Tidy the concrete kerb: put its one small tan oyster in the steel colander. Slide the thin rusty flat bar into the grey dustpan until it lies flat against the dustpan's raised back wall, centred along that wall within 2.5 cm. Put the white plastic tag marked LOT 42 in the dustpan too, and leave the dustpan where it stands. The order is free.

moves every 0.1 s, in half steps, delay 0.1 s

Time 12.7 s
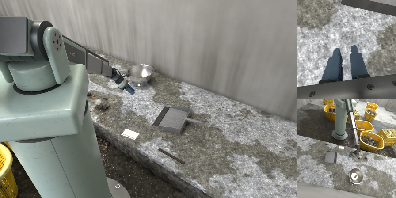C537 R465745596568572487492490401020e425688584

R480520396499538492500
R478520397499538492500
R479520399499536492500
R478520397499536492500
R477520395499538492500
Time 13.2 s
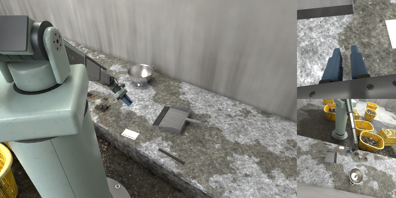C537 R460750568564567464457493410020e422695569

R478518397501538491500
R479520399501536493500
R479520405500536494500
R480518411500534494500
R484514429500526494500
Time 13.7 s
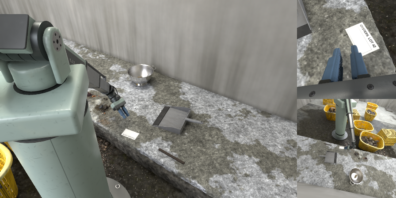C537 R455756539553563443428498430020e423702554

R489510451499518496500
R495504476
R498500494500502500500
hold
hold
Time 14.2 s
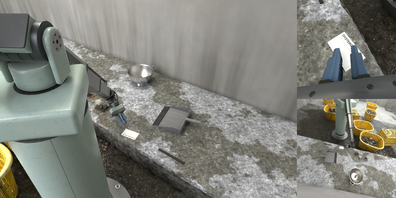C537 R452758528546561436419500441020e424705547

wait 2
R503520497500502500500
R507538491
R506548489500502500500
R506548489500502500500
R504540494
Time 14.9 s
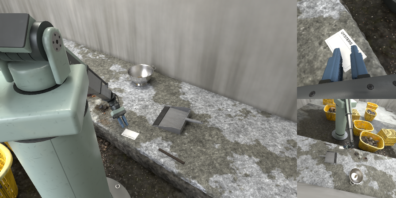C537 R453765526546561435418500442020e425711547

R503532497
R502528499
R500522500
R499514503
R498508505
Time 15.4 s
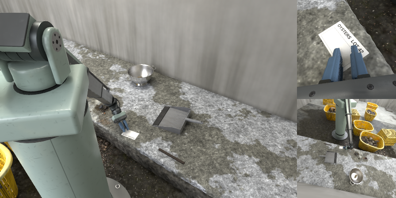C537 R454773526545561435418500443020e426719546

R495508515
R493506525
R490506534
R489506537
R489506537
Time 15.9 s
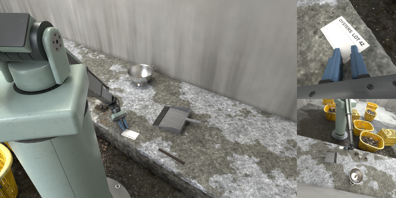C537 R452773531546561435418500443020e425720551

R491504536
R492496529
R495490519
R497490508
hold
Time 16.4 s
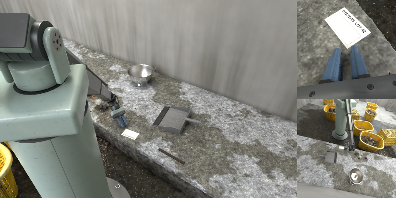C537 R450772538545561435418500443020e423719558

hold
hold
R503500490499500498540
R503500480499498498540
R504498477497496497540
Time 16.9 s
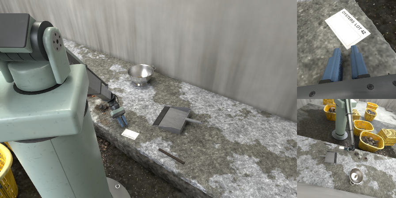C537 R450772537546561435418500443020e423719557

R504498477497496497540
R504498477497498497540
R504498477497498497540
R504498479499498496540
R503500480499496496534
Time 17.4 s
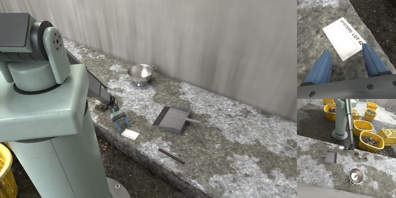C537 R452772530549558435420501440065e422720552

R503502481
R506506483497498499500
R506510489
R506512493
R506506498
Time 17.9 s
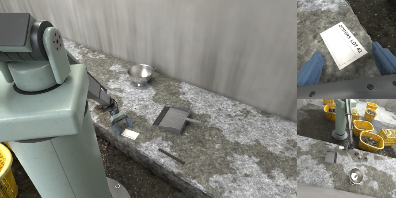C537 R453773526551556435421501439094e422722547

hold
hold
hold
R507502497
R511500496
R513500495
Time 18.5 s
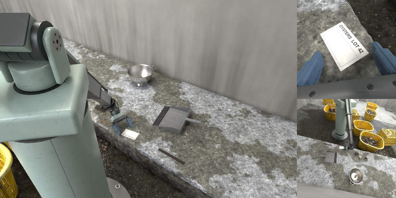C537 R454773526551556435421501439094e423722547

R511500496
hold
hold
hold
R503500501
R505500502
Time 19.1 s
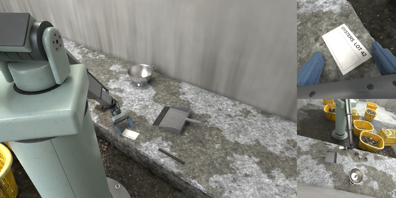C537 R456773525551556435421501439094e425722546

R508500503
R509500507
R513500510502502499500
R516502513503506501500
R517502517503508501500
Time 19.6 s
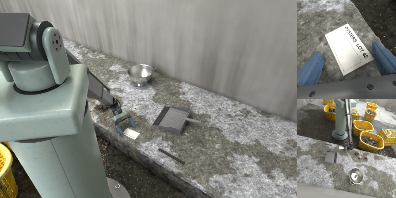C537 R458773527551556435420502440094e427722548

R518502519503508501500
R517502517503508501500
R514502514503508501500
R509502507
hold
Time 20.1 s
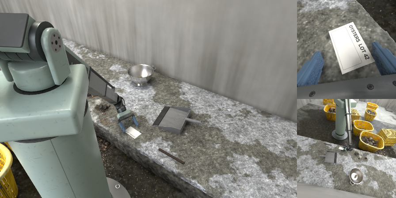C537 R463773531545558432416501446094e434721553

hold
hold
R498500501505494502500
R494500500509488505500
R491502499510484509500
R491502499511482511500
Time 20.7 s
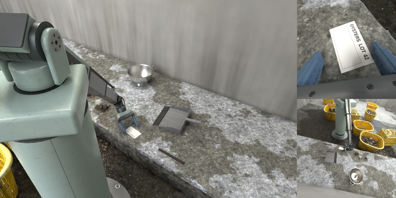C537 R462773531546561436418501442094e433719551

R488502498511480511500
R490504497510482509500
R494504500507488508500
R494504500506492504500
R496504500503494503500
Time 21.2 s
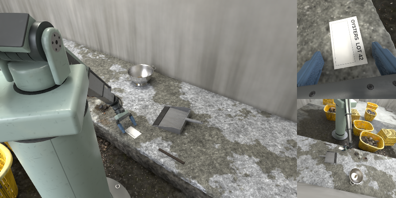C537 R460774531549571449428500431094e429714544

hold
hold
R499504498500502500494
hold
hold
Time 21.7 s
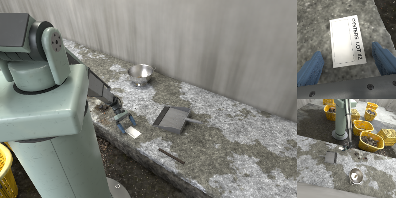C537 R460774531550572451430500429094e429714543

R500504500500500500494
hold
R500504500500500500494
hold
R500504500500500500494
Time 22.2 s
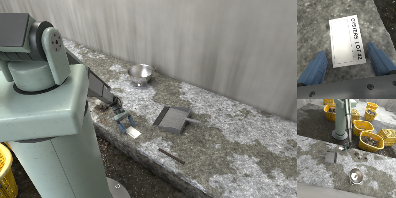C537 R459774531550572451430500429078e429714543

hold
R502504499500500500494
hold
R499504498500500500494
hold
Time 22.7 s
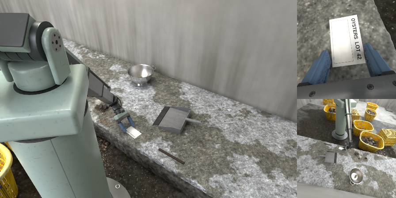C537 R459774531550572451430500429066e429714543

hold
hold
R502504499500502500494
hold
hold
hold
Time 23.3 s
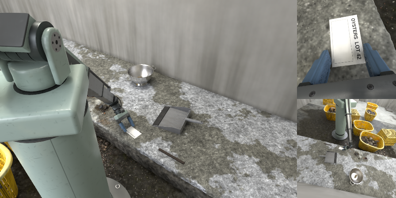C537 R459774531549572451430500429064e429714543

R499478498500502500500
R499452498500506500500
R499436496498518501500
R500434494496530501500
R507438486496536501500
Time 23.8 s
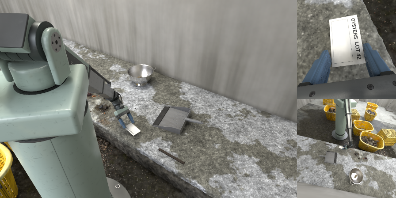C537 R459764531544572446423499436064e430705544

R519438477496538501500
R532434468496538501500
R541430462496536501500
R545434461498536501500
R543444461498534501500
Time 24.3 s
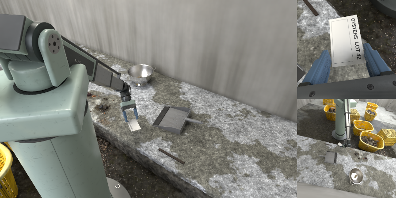C537 R467745523521571433406496466064e447689544

R542452460496534501500
R541458458496536501500
R543462457497536503500
R546464454497536503500
R548466448496536501500
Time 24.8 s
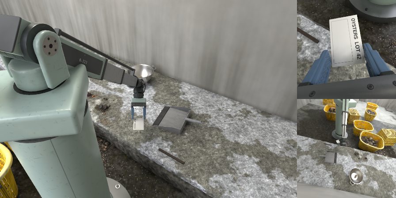C537 R479733512496569428400494500064e470678537

R551470445496536501500
R556474441496536501500
R556476441496536501500
R554480442498536501500
R552486442498536501500
